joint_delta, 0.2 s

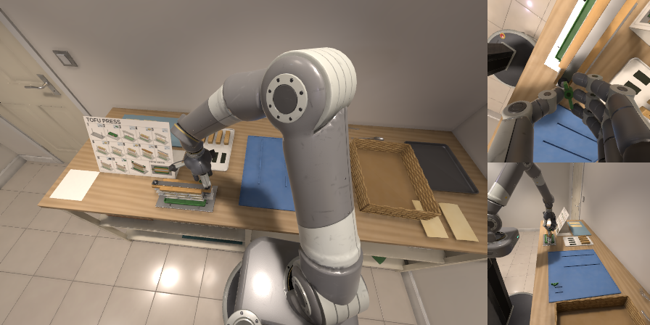R joints -28 31 29 109 -34 52 20, 380 403 186, 0 1 -100, 83 56 0, 14, tips 0 -20 176, 30 14 177, 0 17 179, -30 16 177. Torso joints 874. Base. Head 10 55. Camera 11 169 873, 57 10 -82, 17 -99 0

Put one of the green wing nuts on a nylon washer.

R498502497517501478514487t500503499i500500500m500496499r500500500 B500500500
